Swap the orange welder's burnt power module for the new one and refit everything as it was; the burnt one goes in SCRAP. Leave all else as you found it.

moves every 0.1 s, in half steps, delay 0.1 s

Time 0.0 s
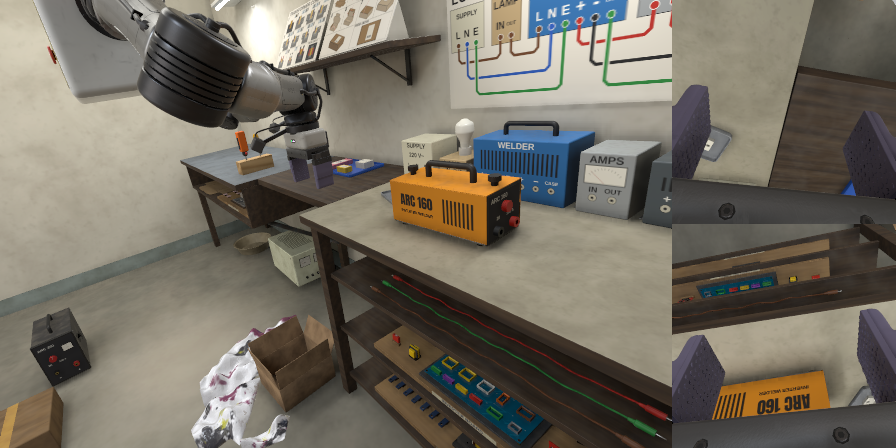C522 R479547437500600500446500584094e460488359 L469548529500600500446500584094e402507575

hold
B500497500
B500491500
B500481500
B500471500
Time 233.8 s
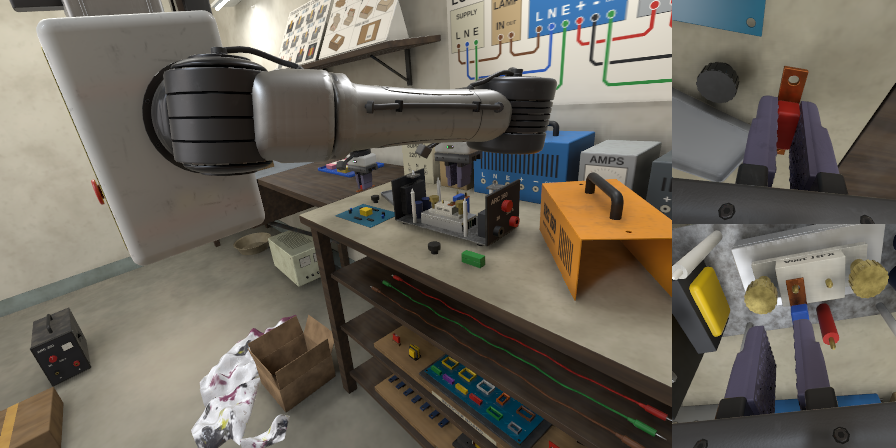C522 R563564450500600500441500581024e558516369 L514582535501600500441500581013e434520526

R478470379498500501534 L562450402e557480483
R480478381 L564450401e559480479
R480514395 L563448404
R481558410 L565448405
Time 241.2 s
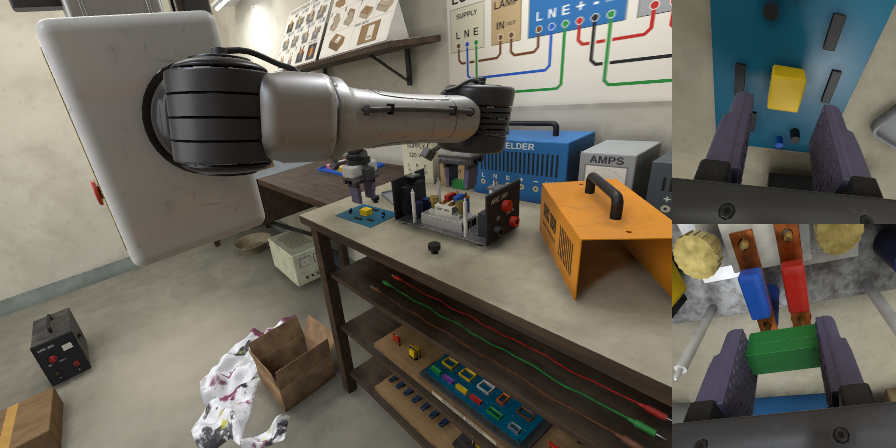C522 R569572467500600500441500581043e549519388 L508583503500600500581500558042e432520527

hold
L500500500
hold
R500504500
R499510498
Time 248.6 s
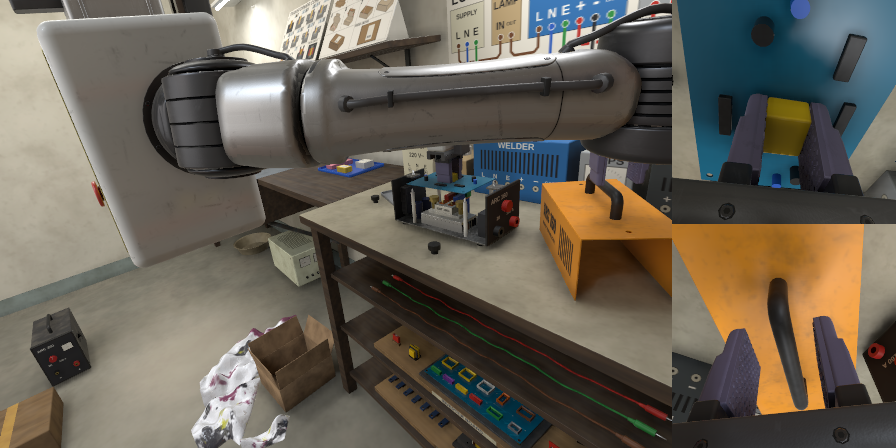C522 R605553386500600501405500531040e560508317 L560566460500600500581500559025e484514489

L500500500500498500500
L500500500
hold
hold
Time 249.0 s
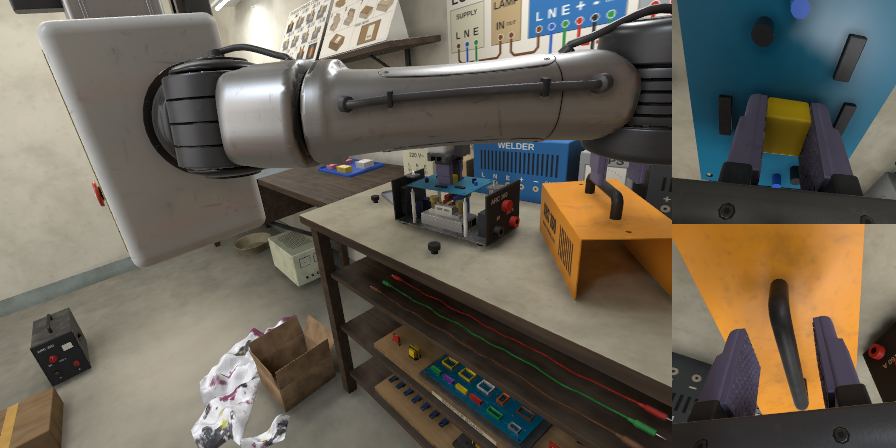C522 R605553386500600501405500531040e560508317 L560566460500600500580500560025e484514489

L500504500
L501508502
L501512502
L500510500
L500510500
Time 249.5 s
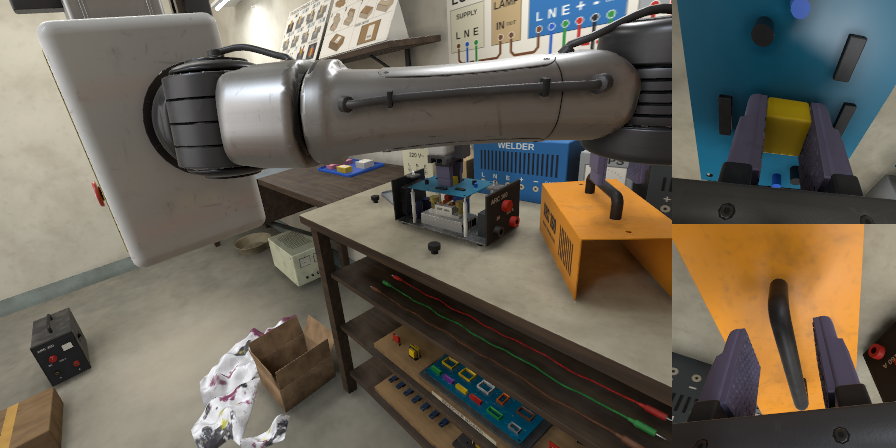C522 R605553386500600501405500531040e560508317 L560568460500600500580500560025e484515488

L500510500
L500512500
L500510500
L500506500
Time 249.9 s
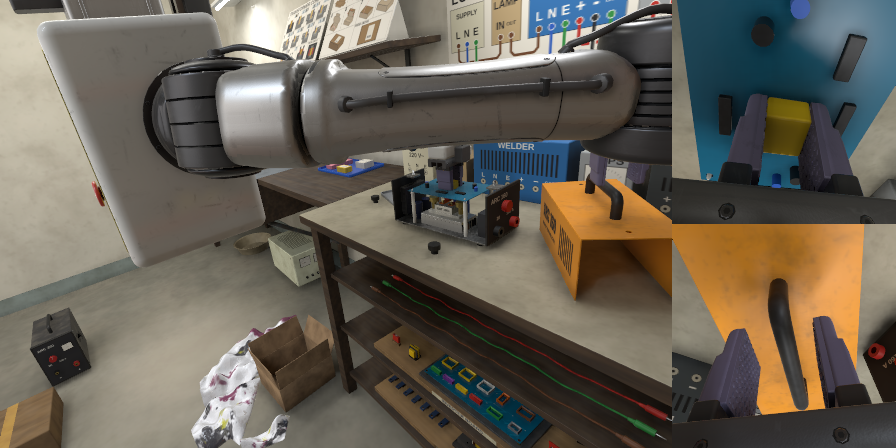C522 R605553386500600501405500531040e560508317 L560570460500600500580500560025e484516488

hold
hold
R508504524 L500504500500500500517
R517508550
R521512562500498500500
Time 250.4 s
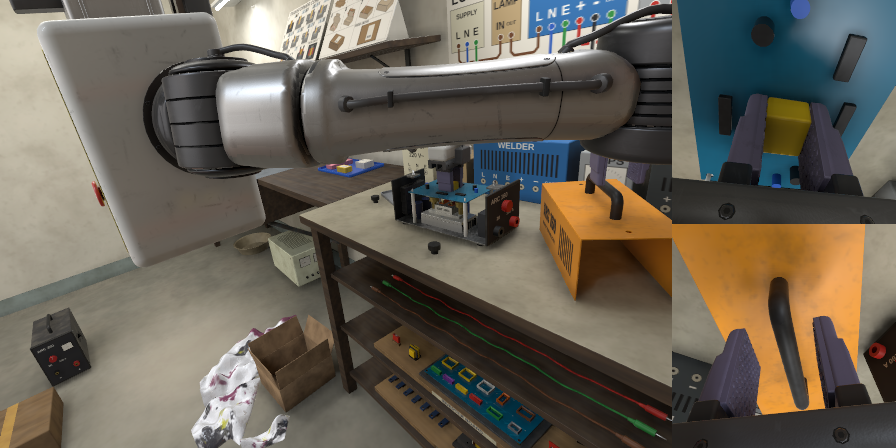C522 R606553389500600501405500531040e561509323 L560571460500600500580500560026e484516488

R519518553
R511528532
R504534512
R500536500499500498500
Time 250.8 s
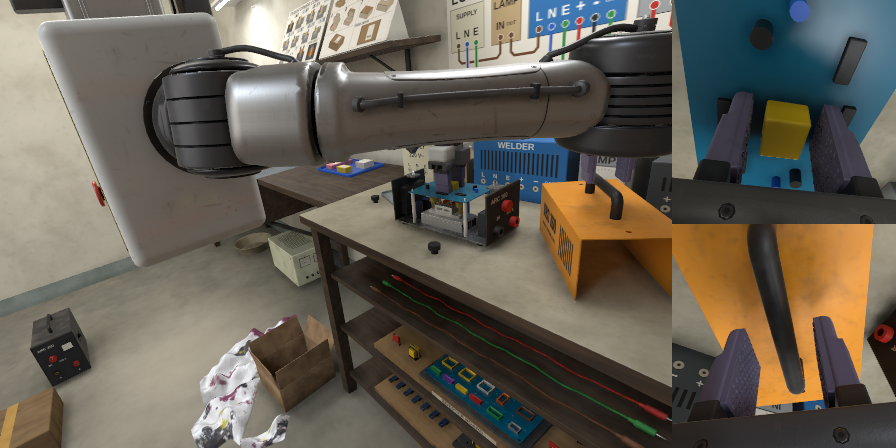C522 R610558398500600500405500530040e563511331 L560571460500600500580500560042e484517488

R500534497499500498460e500510503
R500522500e499502498
R500508500
hold
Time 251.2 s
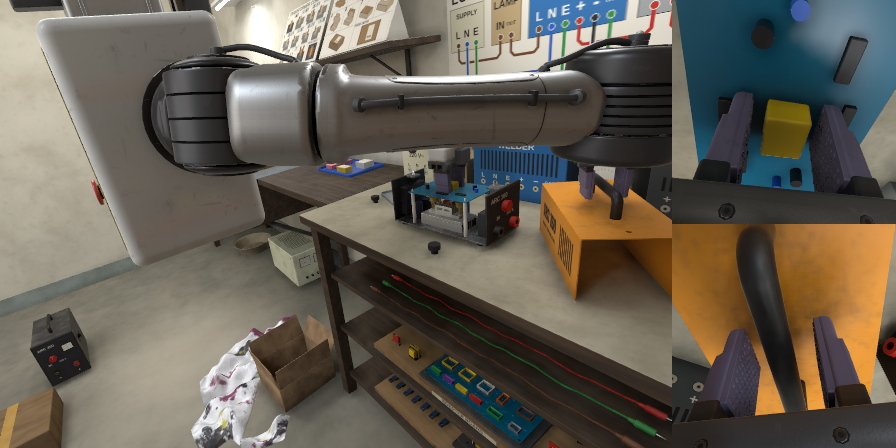C522 R610564398500600500405500530040e562513332 L560571460500600500580500560042e484517488

hold
hold
hold
hold
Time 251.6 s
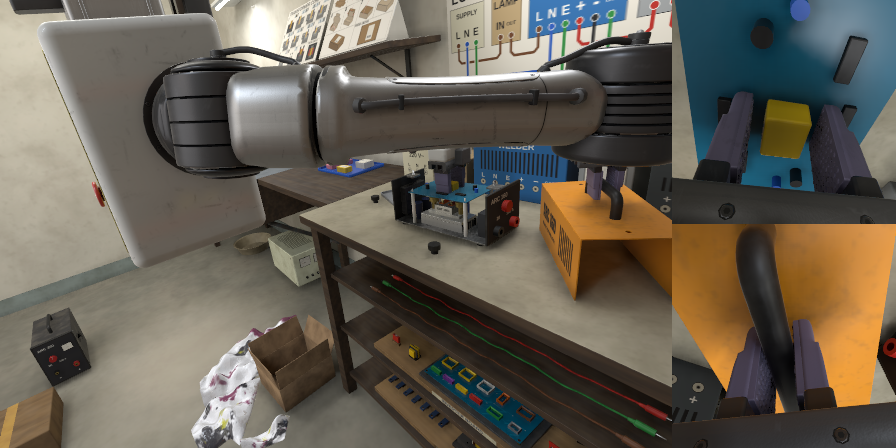C522 R610564398500600500405500530016e562513331 L560571460500600500580500560042e484517488

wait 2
R500486500 L500488500
R500468500 L500474500
R501434502 L500464500
R502402506500498500500 L501460504500498500494e500470507
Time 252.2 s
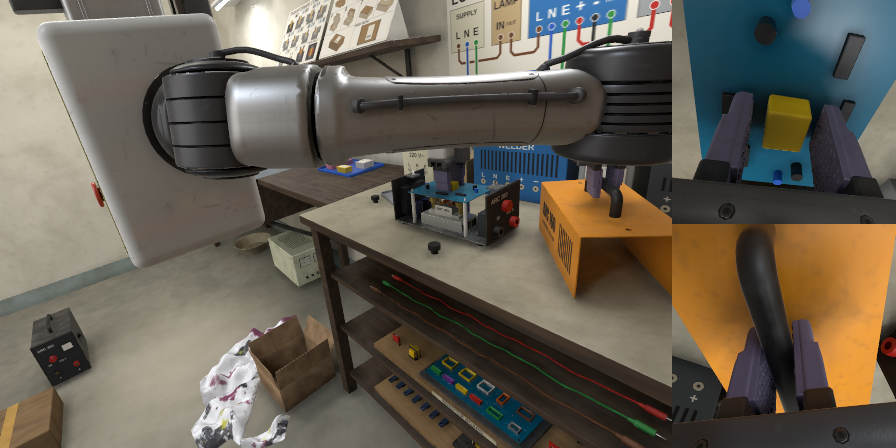C522 R609560398500600500405500530015e563510331 L560568460500600500580500559042e484514489

R500380507 L491454522500490500500e488470524
R495372511500496500500 L478454544500480500500e472476543
R485376521502492499500 L456470572500464500500e451486566
R474386536503486500500 L443486591500452500500e440492577
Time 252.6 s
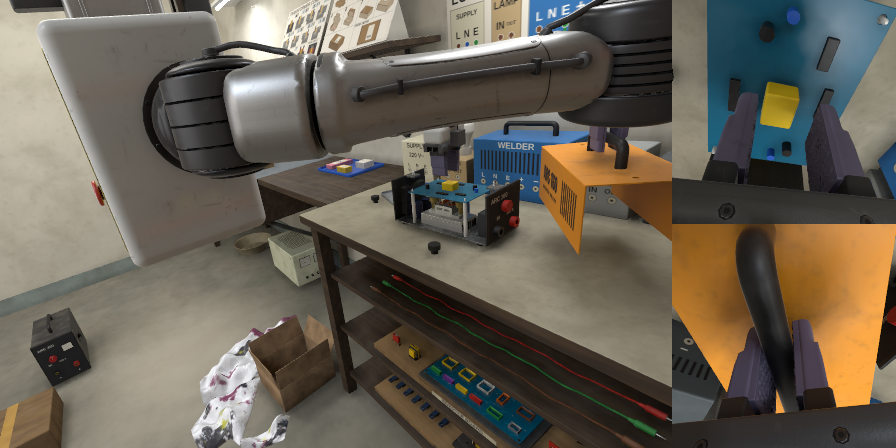C522 R608536399500600499404500528015e563499333 L557559466500600500574500568036e479509497

R452428563500474500500 L437498603500448500500
R432472587500462500500 L438502605500448500500
R420496601500456500500e501496562 L437508603500448500500
R420502601500456500500e497496564 L437522601498450501500
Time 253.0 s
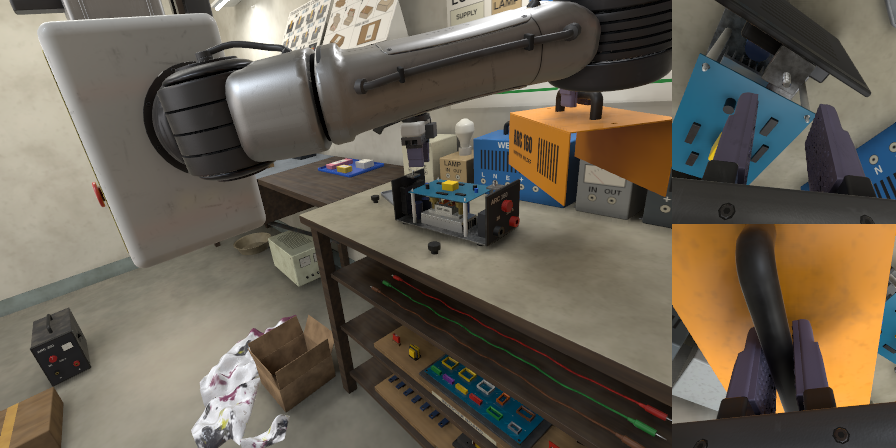C522 R597524414500600500400500507015e563495343 L543558487501600501543499590036e463510513

R422500600500458500500e495496571 L444540593498452501500
R423500598501458502500e491498576 L449556589500454500500
R423500598501458502500e487498577 L450564587500456500500
R422502600500456500500e482498583 L448566588500456500500
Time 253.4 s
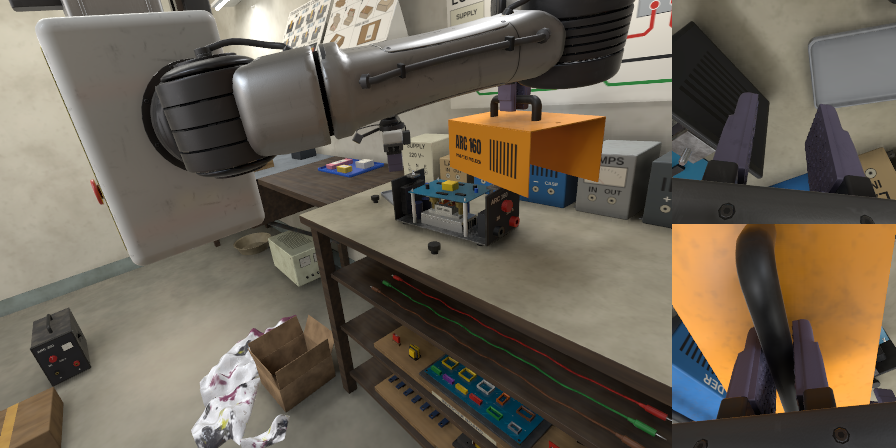C522 R582525432500600500402500479015e562495355 L533565505500600500513500599036e453513519

R423498598500458500500e477496587 L448562585500458500500
R427500593500460500500e473496582 L452560580502460499500
R443498571502468499500 L463546564502468499500
R461498548502478499500 L473534545500478500500
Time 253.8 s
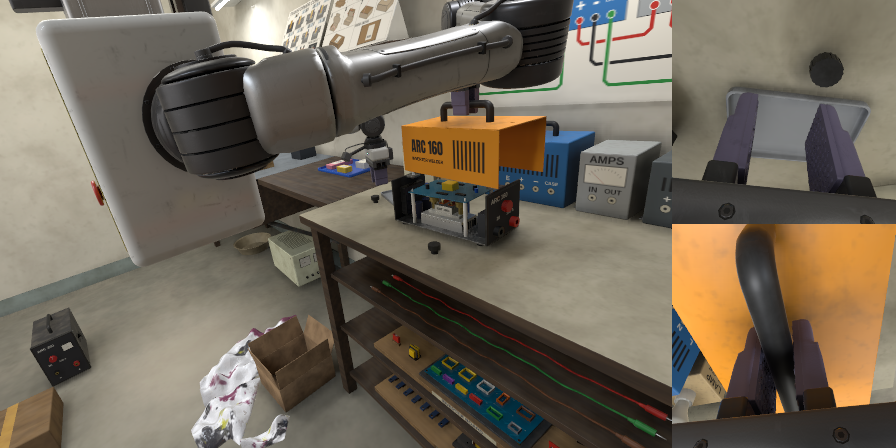C522 R564526455500600500415500447015e557495376 L521580525500600500479500598036e440520525

R483496525500490500500 L488516521500488500500
R495496511
hold
hold
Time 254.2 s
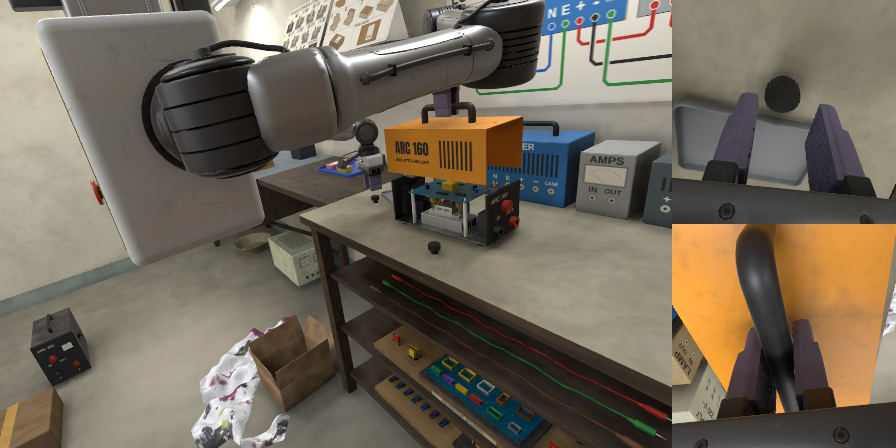C522 R560526460500600500419500441015e555495380 L518583529500600500471500596036e438521525

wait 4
L503498500
hold
hold
hold
R500506500
R502520499
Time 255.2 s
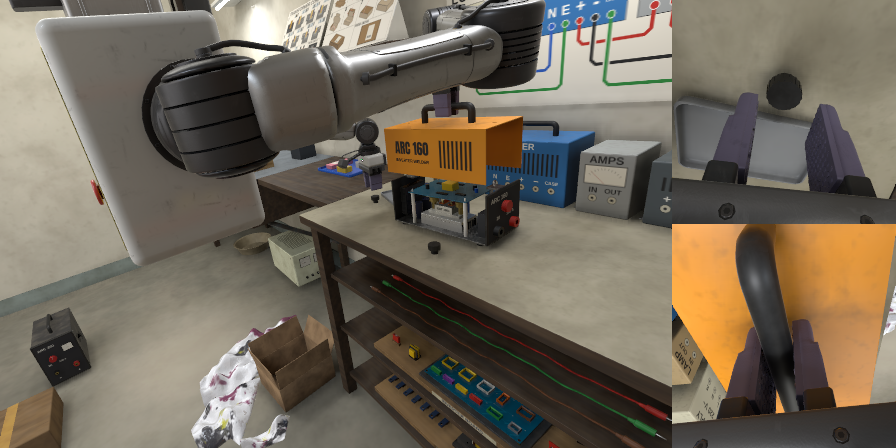C522 R560526460500600500419500441015e555495380 L518583529500600500472500596036e438521525

R502532499
R501536502
R501548502
R500558500
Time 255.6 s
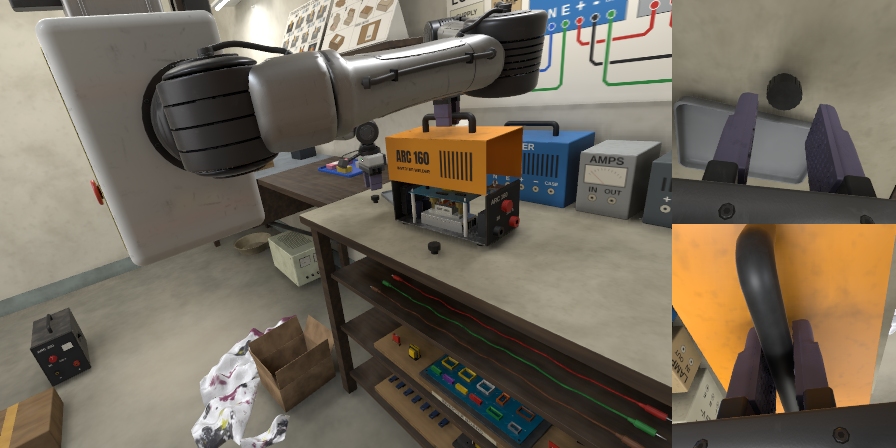C522 R560534460500600500419500441015e556500379 L518583529500600500472500596036e438521525

R500570500e501536494
R500574500e500532497
R500568500
R502558499
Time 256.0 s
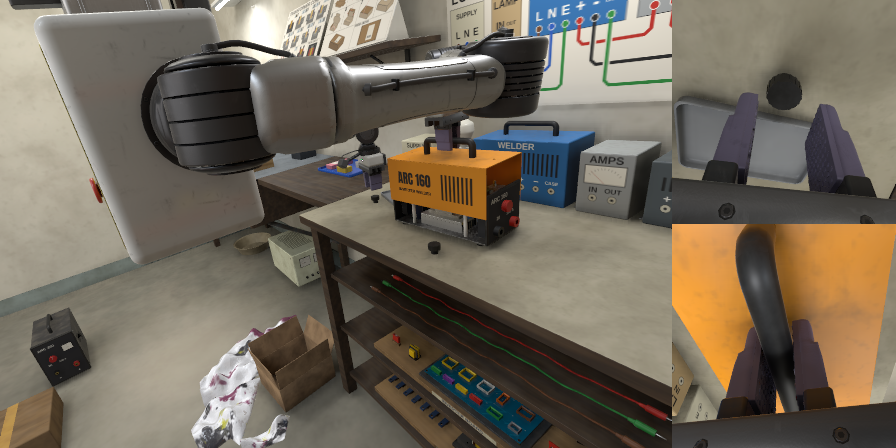C522 R560550460500600500419500441015e556508378 L518583529500600500472500596036e438521525

R501528502
R501508502
hold
hold
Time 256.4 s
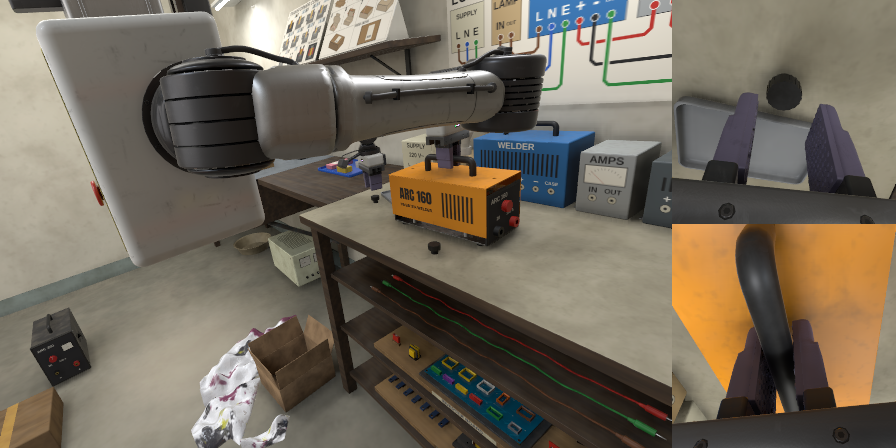C522 R560556460500600500419500441015e556510378 L518583529500600500472500596036e438521525

hold
hold
hold
R503494500
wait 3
R501498502
R501502502
R501506502
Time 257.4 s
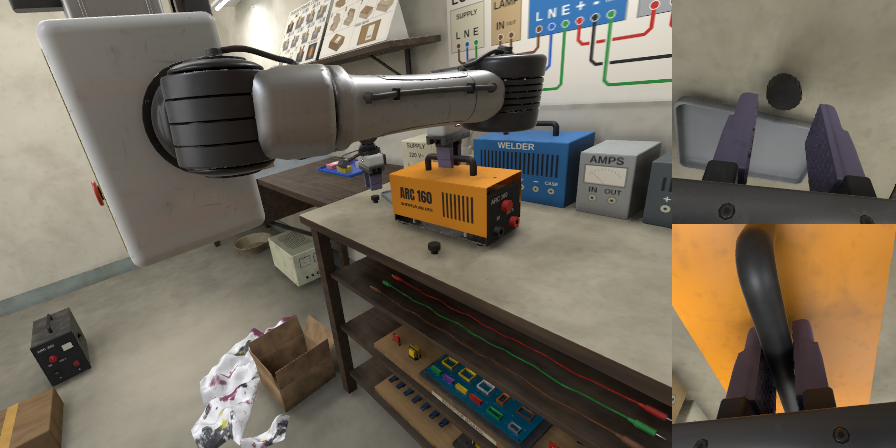C522 R560556460500600500419500441015e556510378 L518583529500600500472500596036e438521525

R500506500
R500506500
R501506502
R501506502
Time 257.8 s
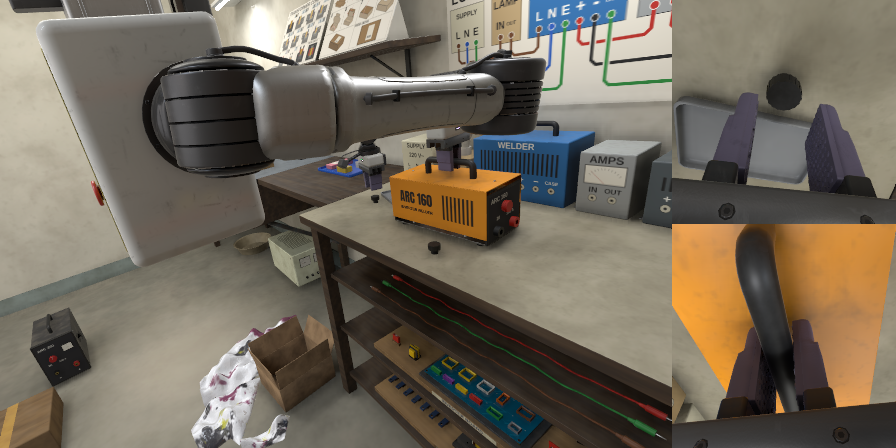C522 R560558460500600500419500441015e555512378 L518583529500600500472500596036e438521525

R500506500
R500504500
hold
hold
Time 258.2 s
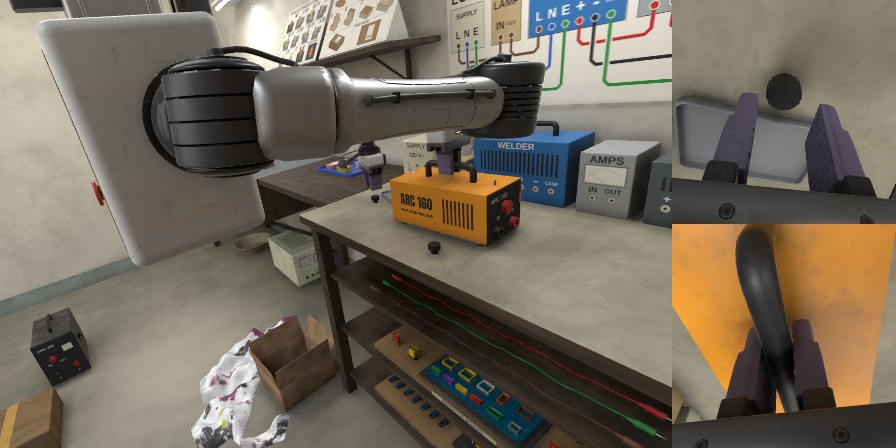C522 R560560460500600500419500441015e555513378 L518583529500600500472500596036e438521525

R501502502500500500525 L501518502
L501536502
L500542500
L499536498
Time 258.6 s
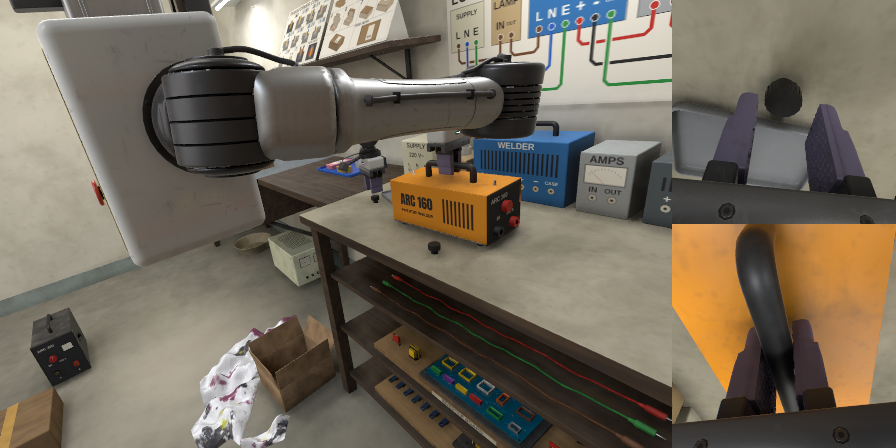C522 R560560460500600500419500441015e555513379 L519588529500600500472500596036e439524524

L500532500
L500528500500500500464
L500516500
hold
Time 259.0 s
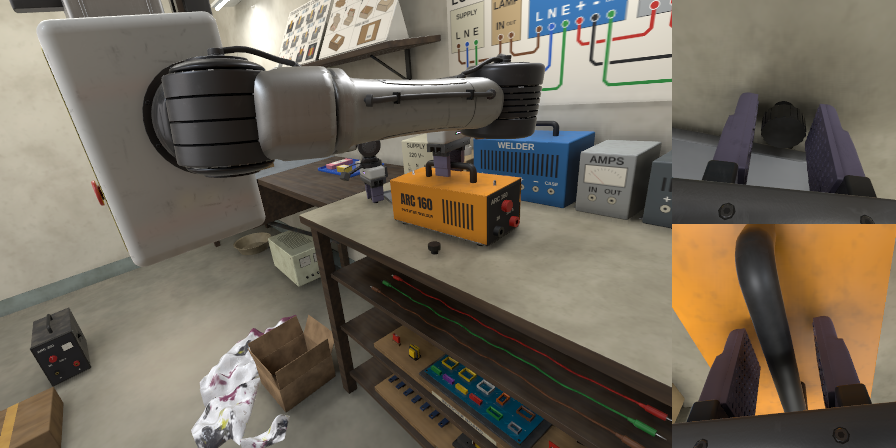C522 R561560460500600500419500441040e555513379 L518595529500600500472500596036e440527523

hold
L500500500
hold
hold
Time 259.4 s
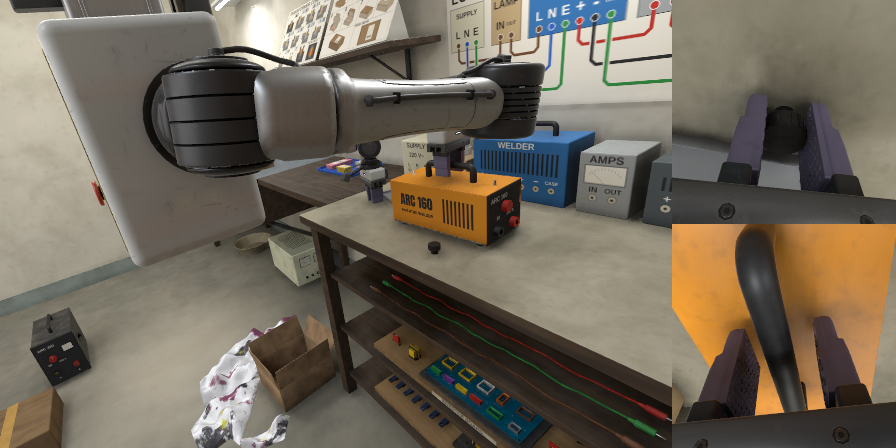C522 R561560460500600500419500441040e555513379 L518595529500600500472500596025e440527523

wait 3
R499500498
L499502498
hold
hold
R500490500 L498488501
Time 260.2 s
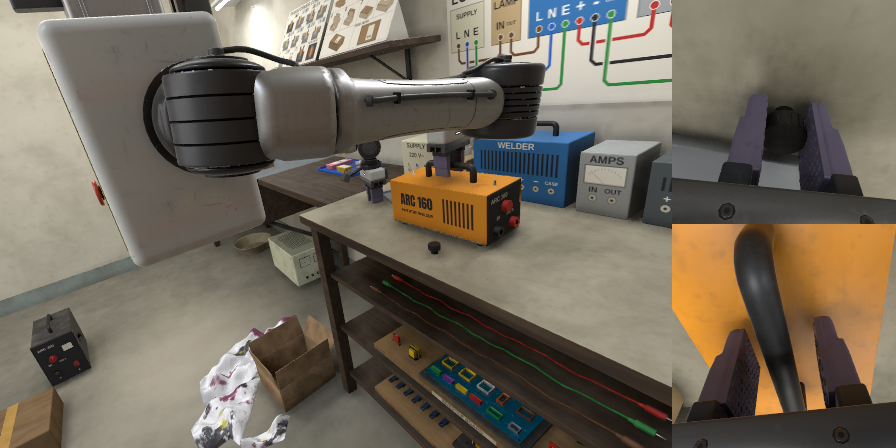C522 R560560460500600500419500441040e555513378 L518595529500600500472500596025e440527523

R500478500 L500472497500498500500e499482506
R500468500 L506448488500486500500e499468508
R498466497500500500496 L515432474500468500500
R485466473 L527430453500440500500
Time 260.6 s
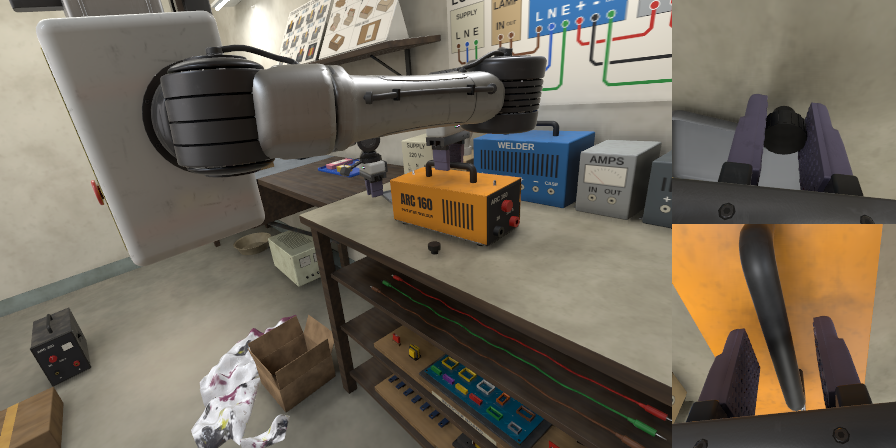C522 R560555460500600500419500441040e556510378 L520585526500600501461500592025e440522524

R467474445500504500500 L537436433498418501500
R452500414500506500500e526504421 L542440419497406500500
R441530399500508500500e524518408 L542440419500404500500
R439558403498506501500e516534414 L540440423500404500500
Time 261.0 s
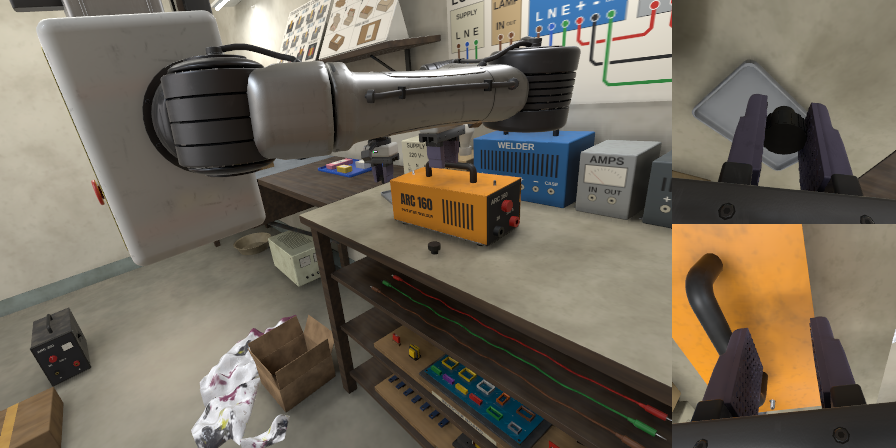C522 R553553447500600500418501443036e559510368 L527573513500600500418500558025e445519523

R446580416498506501500e508544427 L542440425500404500500
R461602437 L542442425500402500500
R472614456498504501500 L543444424500402500500e552478469
R481598471 L542450425500404500500e552476467
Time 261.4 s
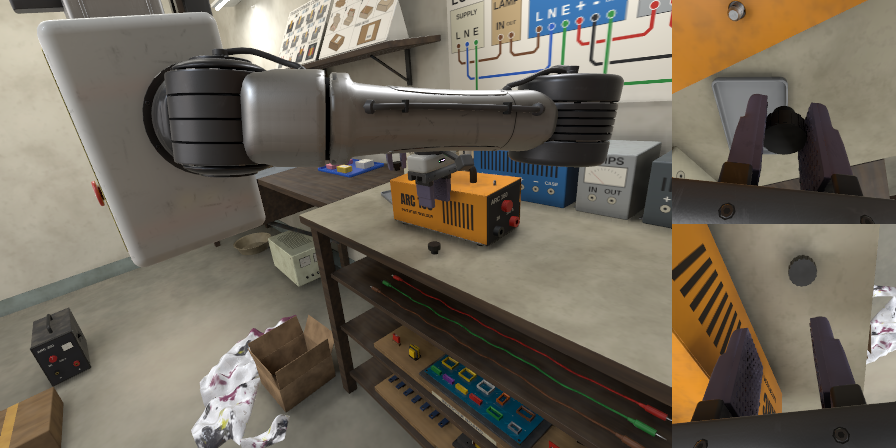C522 R543571431500600500415500447036e561518352 L536561497500600500400500491025e455516518

R487570479 L537460433499410498500
R495536489 L526492454499438498500
L514518475500470500500
L506522491500490500500
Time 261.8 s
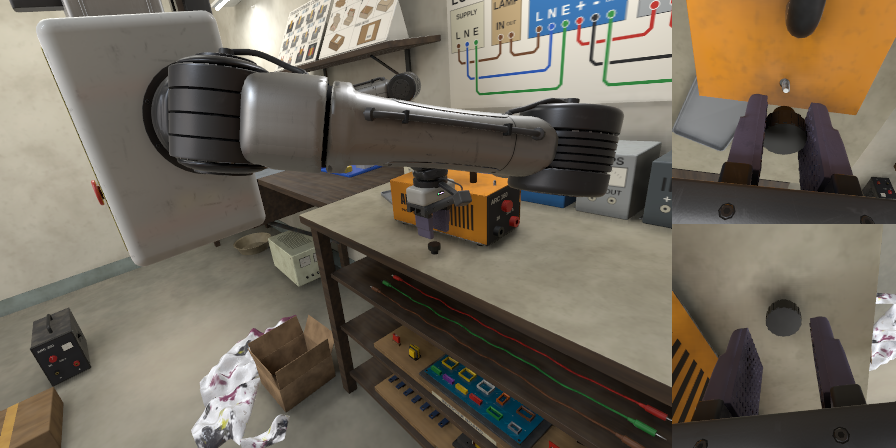C522 R541583427500600500415500447036e560526349 L542556485500600500419500441025e465513511

L500512497
L500504500500498500500
hold
hold
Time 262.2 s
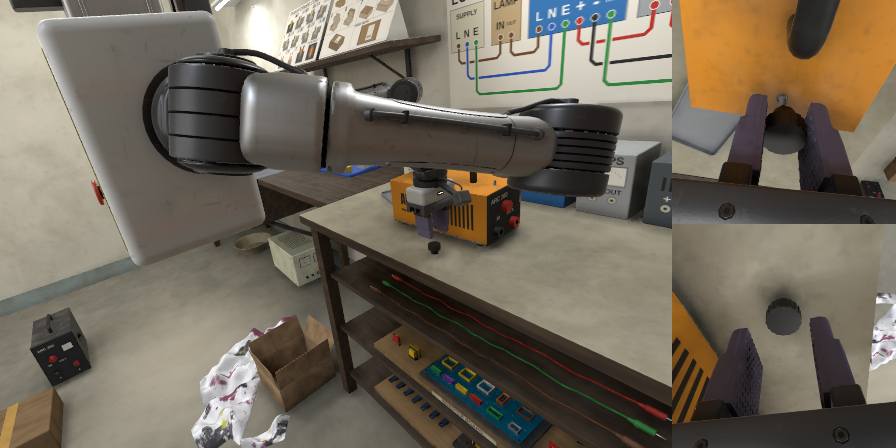C522 R540583427500600500415500447036e560526349 L543558484500600500421500439025e466515510

hold
R500518500
R500534500
R497540500
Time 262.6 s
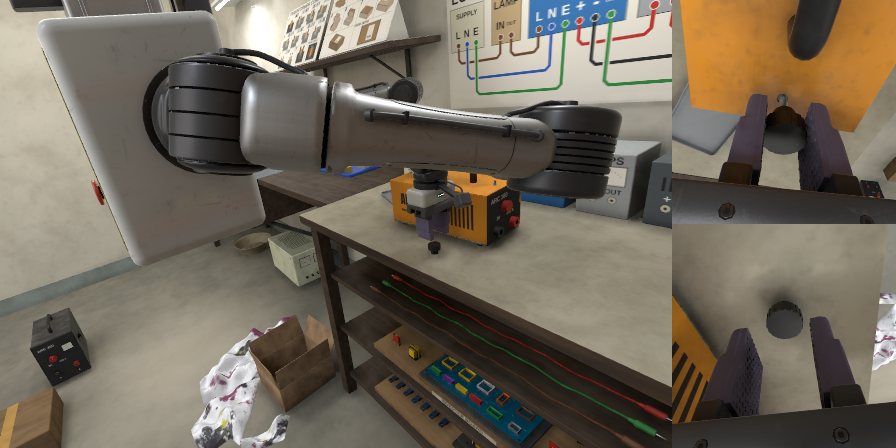C522 R541587427500600499415500447036e559528349 L543558484500600500421500439025e466515510

R498536501
R500532500
R502528499502500499464
R502516499
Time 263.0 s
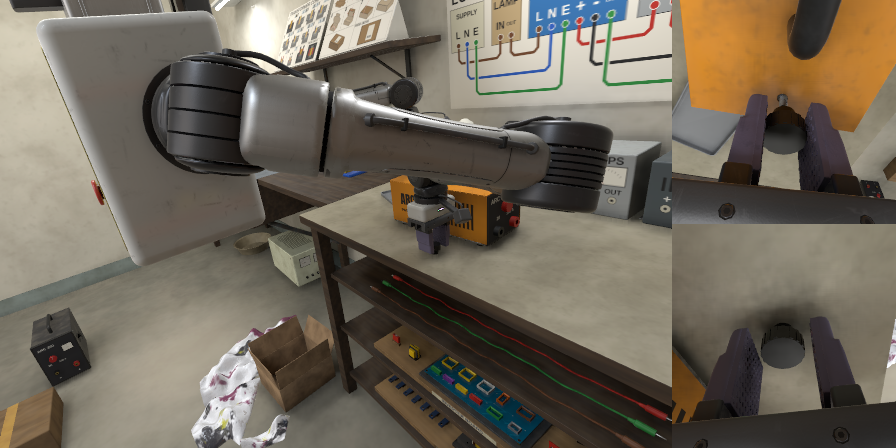C522 R540594428500600500415500447036e558532349 L543558484500600500421500439025e466515510

hold
R500500500
hold
hold
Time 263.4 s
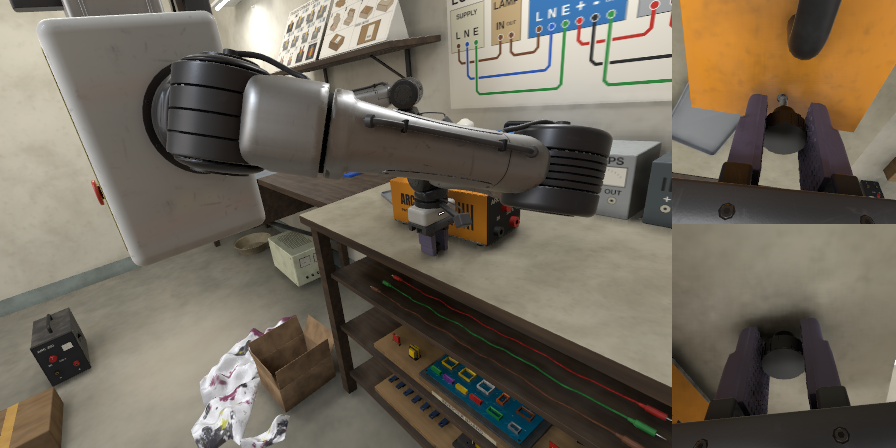C522 R541594427500600500415501447025e558532349 L543558484500600500421500439025e466515510

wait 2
R500486500
R501468502
R507438502500492500500
R515410504500480500500
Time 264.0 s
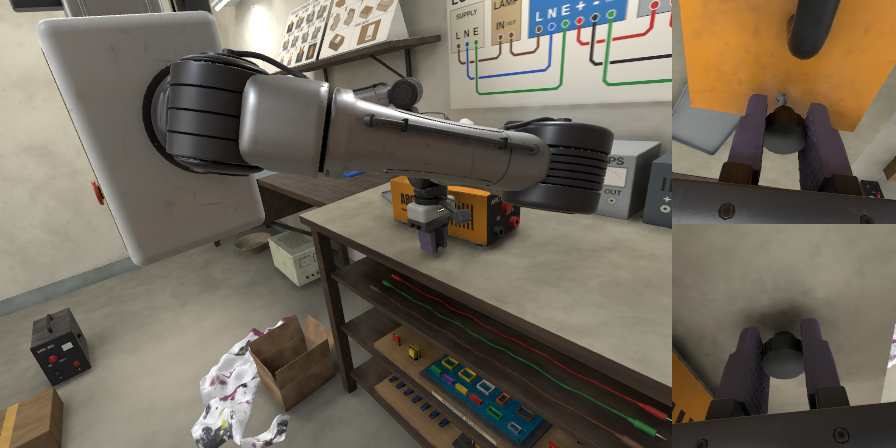C522 R541590428500600500415500447025e559529349 L543558484500600500421500439025e466515510

R529390506498460501500e519428499
R543382511498440501500
R554396513500428500500
R559420513500422500500
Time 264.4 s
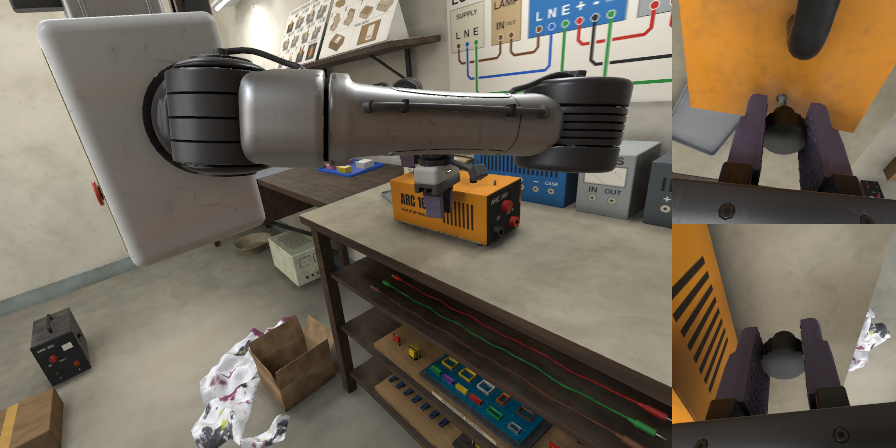C522 R548567429500600500438500422025e562514349 L543558484500600500421500439025e466515510

R562448514500412500500
R566466516500400500500
R571476515500394500500
R573478518502394499500e500478520
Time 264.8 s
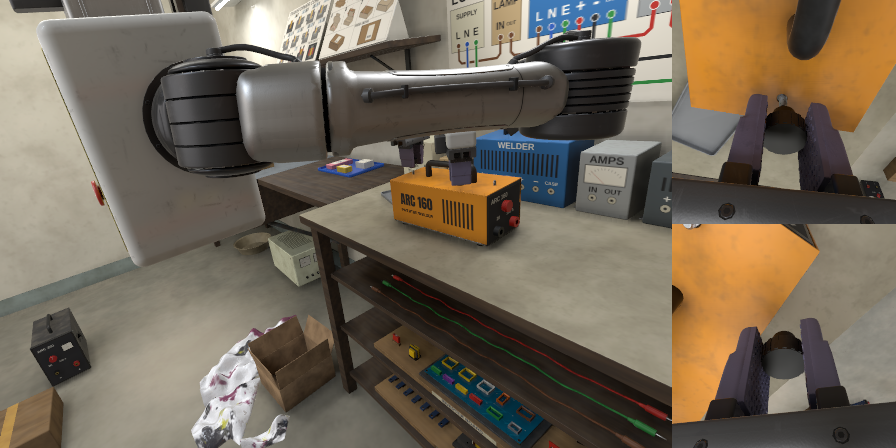C522 R559557432500600500490500401025e563510350 L543558484500600500421500439025e466515510

R570484518502394499500
R563490515502400499500
R546510508499430498500
R526526505499464498500
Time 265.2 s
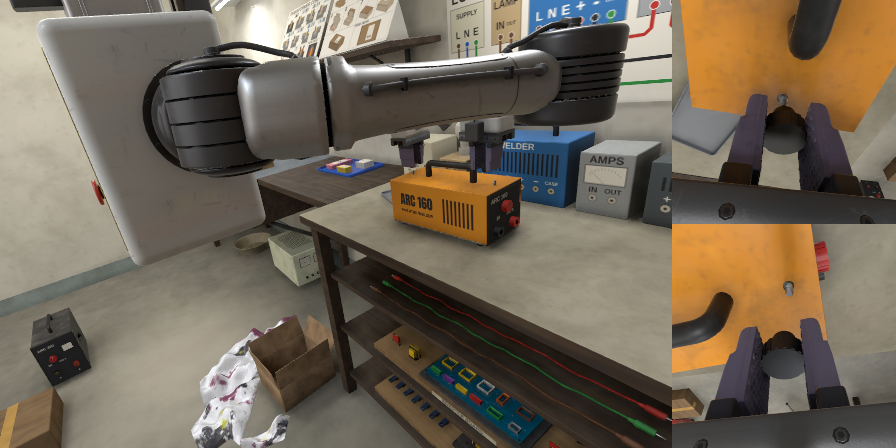C522 R574553435499600500561501421025e563507354 L543558484500600500421500439025e466515510

R511526502500486500500
R504512502
R503504500502498499500
hold
